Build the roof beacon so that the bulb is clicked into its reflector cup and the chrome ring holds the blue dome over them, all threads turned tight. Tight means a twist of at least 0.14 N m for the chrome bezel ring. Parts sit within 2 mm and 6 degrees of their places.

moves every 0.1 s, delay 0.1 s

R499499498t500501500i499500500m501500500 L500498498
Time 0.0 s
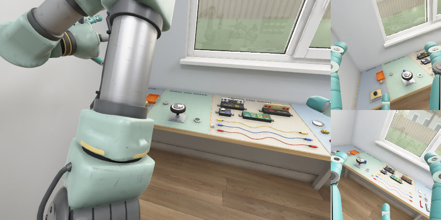C531 R570529294497507600599512502142t500418647i571541647m429541647e619563202 L459516383548507587586477455142t500582647i571459647m429459647e493483321 E558531

R503501494498501499500t500509500i492496500m508496500 L499500492498499500500
R510504487495502498500t500512500i490494500m510494500 L499502484494498499500
R519510477491503496500t500511500i491494500m509494500 L498504471490496498500
R527514468487504495500t500507499i491495499m509495499 L498506459485494497500
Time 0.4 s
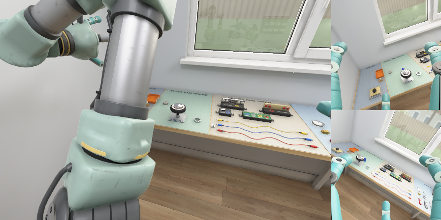C531 R574531290499513599599510499124t500430647i561535647m439535647e621561196 L459518378546512588587473458142t500582647i571459647m429459647e495482318 E558531

R532518462483505494500t500506500i491495500m509495500 L497508451482493496500
R535519459482506493500t500505500i491495500m509495500 L497509449480493496500
R536520459481506493500t500506500i490494500m510494500 L496510449480493496500
R536520459481506493500t500507500i490494500m510494500 L496511449479493496500
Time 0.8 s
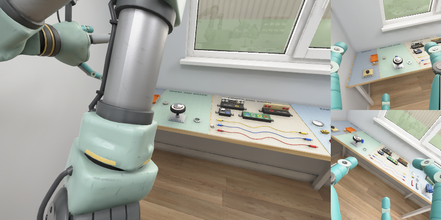C531 R584537279507530595600503492105t500436647i551530647m449530647e621557183 L458521364540528587588463471142t500582647i571459647m429459647e498480313 E558531

R536520459480506493500t500508500i490494500m510494500 L496511449479492496500
R536521459480506493500t500508500i490494500m510494500 L496511449479492496500
R535521460481506493500t500508500i490494500m510494500 L496510449479493496500e511496479
R535521460481506493500t500508500i490494500m510494500 L496511450479493496500e509496480
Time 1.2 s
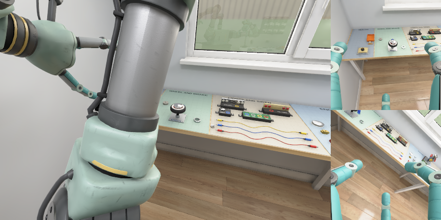C531 R599547262518553583598490485076t500448647i537521647m463521647e618551161 L456527343533550580588453493142t500582647i571459647m429459647e503477304 E558531

R535520460481506493500t500509500i489494500m511494500 L496511450479493496500
R535521460481506493500t500512500i490494500m510494500 L495511450479492496500
R535520462481506493500t500512500i495497500m505497500 L495510452480493496500
R533520464482506493500t500512500i496498500m504498500 L496510454481493497500
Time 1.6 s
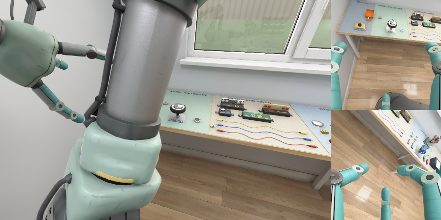C531 R612555248528569567596478482050t500461647i526515647m474515647e614548150 L455531325529567568585450514142t500582647i571459647m429459647e504476298 E558531

R527516469485505494500t500503499i498499499m502499499 L496509461483494497500
R520512476488504495500t500512496i483490493m517490493 L497507470487495498500
R512507486t500505500i499500500m501500500 L497504481491497498500
R506502494496501499500t500502501
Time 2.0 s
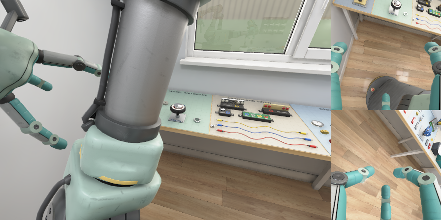C531 R621561238536576554593470481028t500473645i517510644m483510644e612546144 L454534313526577558583451528142t500582647i571459647m429459647e504476296 E558531

R501500499t500502500i499500500m501500500
Rt500500501i504502501m496502501 L498500500
Rt500500501
hold
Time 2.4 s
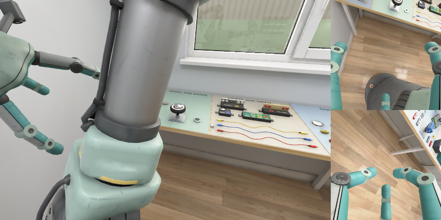C531 R622561237536577553593469482037t500472647i522513646m478513646e612546144 L454535312527578556582451529142t500582647i571459647m429459647e504476296 E558531

hold
R498498500
R497497500 L498499501
L497499501
hold
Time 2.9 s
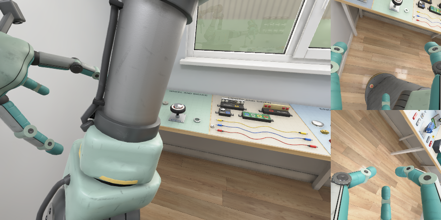C531 R621561237536577553593469482040t500472647i524514647m476514647e612546144 L454534312527578556582451529142t500582647i571459647m429459647e503476296 E558531

hold
hold
hold
B501501502
B505503508
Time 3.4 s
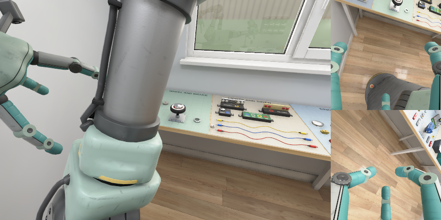C531 R621561237536577553593469482040t500472647i524514647m476514647e612546145 L453534312527578556582451529142t500582647i571459647m429459647e503475297 E558531

B510507516
B515510525
B520514534
B525518542
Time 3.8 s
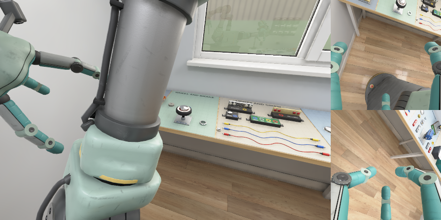C531 R622561238536577553593469482040t500472647i524514647m476514647e612546146 L454534313527578556582451529142t500582647i571459647m429459647e504476298 E558531

B529521549
B533524556
B536526562
B539529567
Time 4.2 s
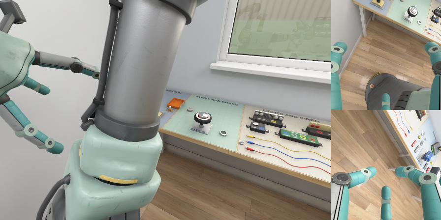C531 R621561238536577553593469482040t500472647i524514647m476514647e612546145 L454534312527578556582451529142t500582647i571459647m429459647e503476297 E558531

R498498501 B541531572
B544534576
B546535579
B547536581
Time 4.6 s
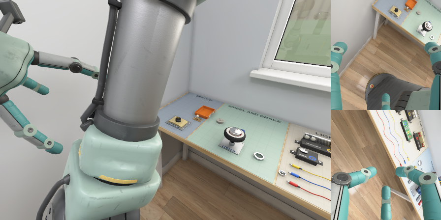C531 R621561238535577553593469482040t500472647i524514647m476514647e612546145 L453534312527578556582451529142t500582647i571459647m429459647e503476297 E558531

B547536582
B547536583
B546536582
B545535580
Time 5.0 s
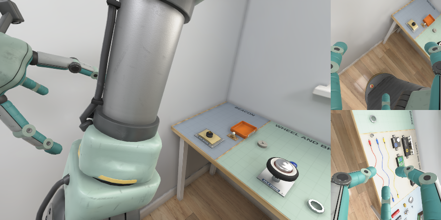C531 R621561237535577553593470482040t500472647i524514647m476514647e611546145 L453534312527578556582451529142t500582647i571459647m429459647e502475297 E558531

B544534577
B542532573
B540530569
B537528564
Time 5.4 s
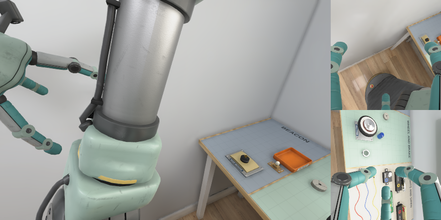C531 R621561237535577553593469482040t500472647i524514647m476514647e611545144 L453534312527578556582451529142t500582647i571459647m429459647e502475296 E558531

L498499499 B534525558
B530521551
B526518543
B521515536
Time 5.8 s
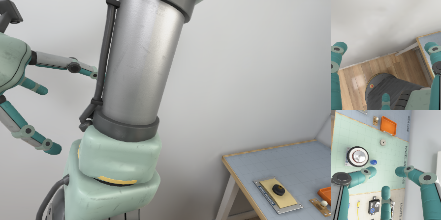C531 R621561237536577553593469482040t500472647i524514647m476514647e609545140 L453534312527578556582451529142t500582647i571459647m429459647e503475294 E558531

B516512528
B511508519
B506504510
hold
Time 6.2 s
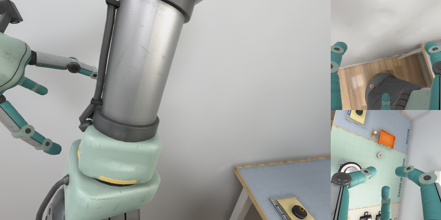C531 R621561237536577553593469482040t500472647i524514647m476514647e611545143 L453534312527578556582451529142t500582647i571459647m429459647e503475295 E558531

hold
hold
hold
hold
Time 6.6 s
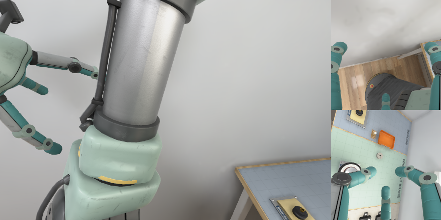C531 R621561237536577553593469482040t500472647i524514647m476514647e612546145 L454534312527578557582451529142t500582647i571459647m429459647e503476297 E558531

hold
hold
hold
E499500
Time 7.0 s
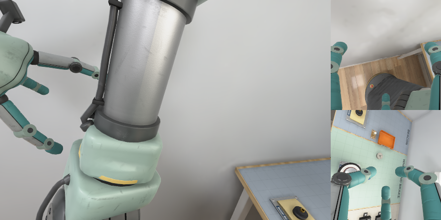C531 R621561237536577553593469482040t500472647i524514647m476514647e612546144 L454534312527578556582451529142t500582647i571459647m429459647e503475296 E558531

E488502
E466505
E436509
E405513
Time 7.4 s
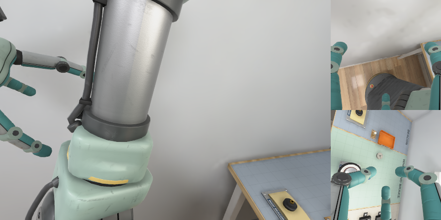C532 R619560252529577557595469493040t500472647i524514647m476514647e621545159 L444534306520578559578451539142t500582647i571459647m429459647e495475297 E552532

E378517
E357520
E343522
E338523
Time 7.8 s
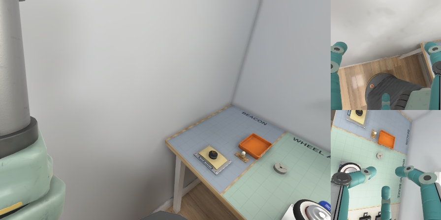C537 R586558314493577564583469546040t500472647i524514647m476514647e638543237 L410532264484578560545451575142t500582647i571459647m429459647e458473284 E519536

E341522
E352520
E371518
E398514
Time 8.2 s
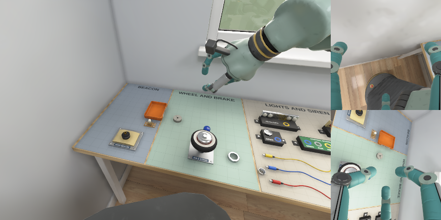C542 R515556350456577546538469587040t500472647i524514647m476514647e604541321 L406530203451578538490451587142t500582647i571459647m429459647e432471248 E481542

E430510
hold
hold
hold
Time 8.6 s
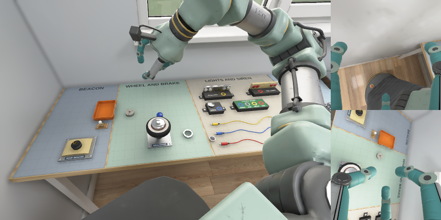C544 R486556351446577535517469594040t500472647i524514647m476514647e579541343 L414529182443578526470451582142t500582647i571459647m429459647e429471232 E468544

hold
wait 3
R509504498498502498500
R520511496495505495500
R534519494492508492500
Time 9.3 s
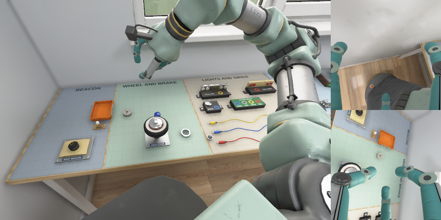C544 R487557351447578534517471594040t500472647i524514647m476514647e580541343 L415529181443578525469451581142t500582647i571459647m429459647e429470232 E467544

R544525493489510490500
R550529493488511488500
R553531492487512487500
R553531492487512487500
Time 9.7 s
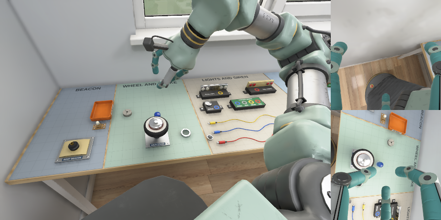C544 R502566349461588529525480595040t500472647i524514647m476514647e590543338 L415529181443578525469451581142t500582647i571459647m429459647e429470232 E467544

R553531492487512487500
R553531492488512488500
R553531492488511488500
R553531492488511488500
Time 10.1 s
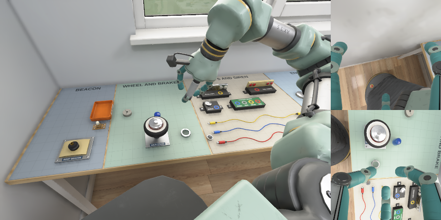C544 R522578346479596518537491592040t500472647i524514647m476514647e601547330 L415529181443578525469451581142t500582647i571459647m429459647e429471232 E467544

R552532493488510488500
R544533494490509490500
R535535494492508492500
R522536496495506494500
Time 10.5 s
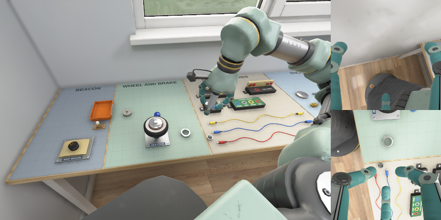C544 R540591344493600506547498588040t500472647i524514647m476514647e610551322 L415529182443578525469451581142t500582647i571459647m429459647e429471232 E467544

R513536497496504496500
R506537498498502497500
R502537499499501498500
R500538499499501499500
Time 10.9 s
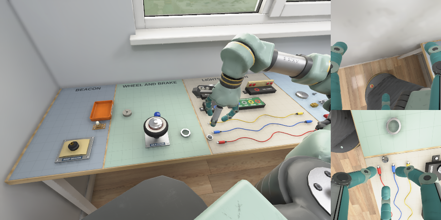C544 R545604343498600502551500586040t500472647i524514647m476514647e612554320 L414529182443578525469451581142t500582647i571459647m429459647e429471232 E467544

R500537499499501499500
R500532499499501499500
R499526499
R499516498
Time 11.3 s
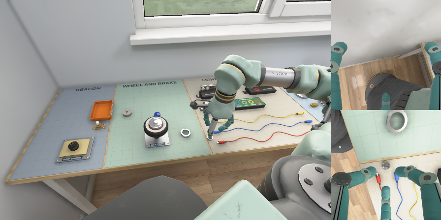C544 R545617343500600500552500585040t500472647i524514647m476514647e611556321 L415529182443578525469451581142t500582647i571459647m429459647e429471232 E467544

hold
hold
R500498499
hold
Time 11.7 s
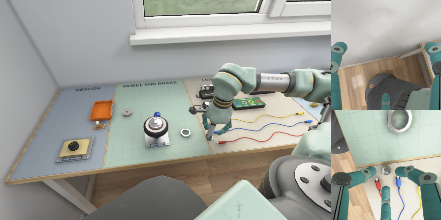C544 R545621343500600500552500585040t500472647i524514647m476514647e611556321 L415529182443578525469451581142t500582647i571459647m429459647e429471232 E467544

hold
hold
hold
R500498500
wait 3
R499508498t500505500i496498500m504498500
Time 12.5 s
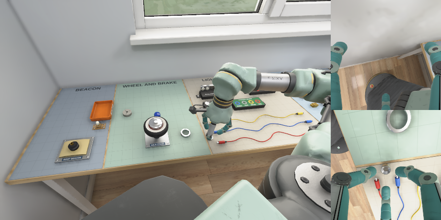C544 R545621343500600500552500585040t500472647i524514647m476514647e611556321 L415529182443578525469451581142t500582647i571459647m429459647e429471232 E467544

R498517498t500504499i497498499m503498499
R498521498t500507498i492495497m508495497
R499519499t500505500i496498500m504498500
R499512499
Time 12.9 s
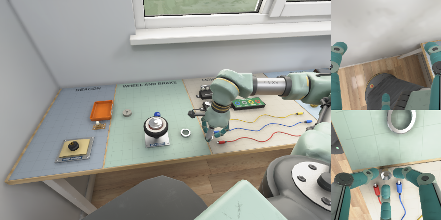C544 R544627343500600500552500585026t500479646i518511645m482511645e610558321 L415529182443578525469451581142t500582647i571459647m429459647e429471232 E467544

Rt500503501i499499502m501499502
Ri497498501m503498501
R500501499t500499500i496497500m504497500
Ri495497500m505497500
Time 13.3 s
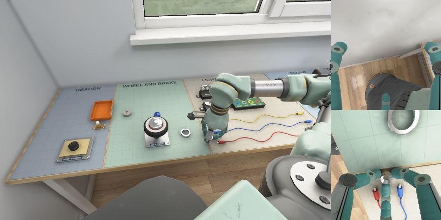C544 R544628343500600500552500585023t500481647i516510647m483510647e610558322 L415529182443578525469451581142t500582647i571459647m429459647e429471232 E467544

Ri495497500m505497500
Ri495497500m505498500
R500500498t500502500i497499499m503499499
R500490498t500506498i494496496m506497496
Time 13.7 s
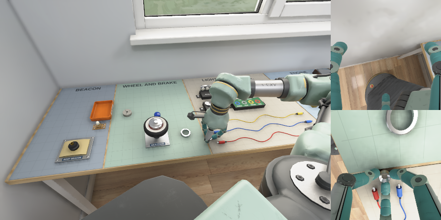C544 R544628343500600500552500585020t500479647i514508647m485508647e610558322 L415529182443578525469451581142t500582647i571459647m429459647e429471232 E467544

R500477498t500508497i490494494m510495494
R500458499i491495495
R499445498m508496496
R496438498501500501500
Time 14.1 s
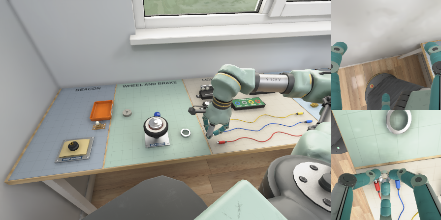C544 R544617343500600500552500585018t500481646i513507646m486507646e611556321 L415529181443578525469451581142t500582647i571459647m429459647e429471232 E467544

R490438497501500503500
R475448496503500507500i492496496
R459461494505500511500e483491517
R446477493507500515500e480493519
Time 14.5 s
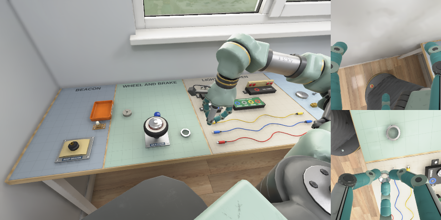C544 R537598342492600504552501585018t500481646i513507646m486507646e608553324 L414529182443578525469451581142t500582647i571459647m429459647e428471232 E467544

R440487492508500517500
R437494492508500518500
R437495491508500518500
R437496491508500519500
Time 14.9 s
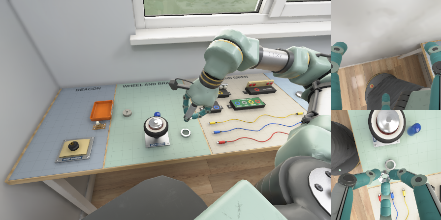C544 R514595340472595514552503585018t500481646i513507646m486507646e599552332 L415529182443578525469451581142t500582647i571459647m429459647e429471232 E467544

R437496491508500519500
R436496492508500518500
R436496492507500516500
R436497492505500511500
